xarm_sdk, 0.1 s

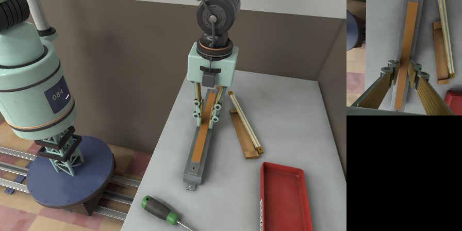R 766 -81 66, 0 0 -100, 100 0 0, 24. Camera 815 -641 600, -20 70 -68, 96 27 -1
arm.set_servo_cartesian([766.2, -80.7, 66.4, 180.0, 0.2, 89.9])
arm.set_gripper_position(118)

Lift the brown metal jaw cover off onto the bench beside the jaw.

arm.set_servo_cartesian([764.9, -81.1, 74.0, 179.9, 0.1, 89.9])
arm.set_gripper_position(0)
